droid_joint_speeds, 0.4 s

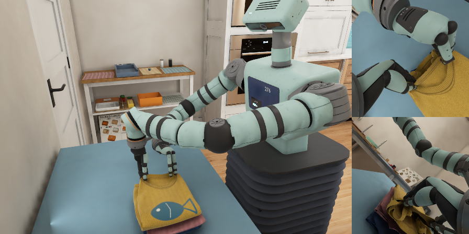R joints 48 34 -47 89 136 -52 -61, 460 36 86, -4 65 -76, -4 76 65, 0, tips 11 33 106, 18 42 105, 2 42 107. L joints 87 16 -66 53 110 -111 2, 558 36 86, -4 65 -76, -4 76 65, 0, tips 10 -33 104, 18 -37 104, 3 -40 106. Torso joints 218. Base. Camera 628 714 588, -24 -89 -39, -96 27 -2

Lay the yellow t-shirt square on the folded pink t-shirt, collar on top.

[-0.15, -0.07, 0.15, -0.09, 0.21, -0.15, -0.21, 1.00, 0.000, 0.000, 0.000, 0.000, 0.000, 0.000, 0.000, 0.000, 0.000, 0.05, -0.14, -0.05, -0.20, -0.01, -0.05, -0.01, 0.99, 0.000, 0.000, 0.000, 0.000, 0.000, 0.000, 0.000, 0.000, 0.000, 0.000, 0.000, 0.000, 0.000]
